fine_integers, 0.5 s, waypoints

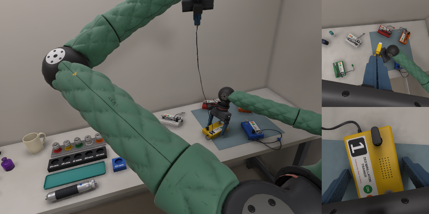R 841 -101 26, -8 29 -95, 96 27 0, 96. L 797 36 640, 50 -21 -84, -35 -94 3, 0. Camera -66 406 845, 82 -18 -54, -26 -96 -8
84127,-10053,2595,-17353,-22990,-2714,9618,79662,3591,63952,28563,-5062,8268,44

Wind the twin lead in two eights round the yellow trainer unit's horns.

83918,-9745,7497,-17702,-22890,-2999,8544,79834,3637,63877,28567,-5045,8261,0
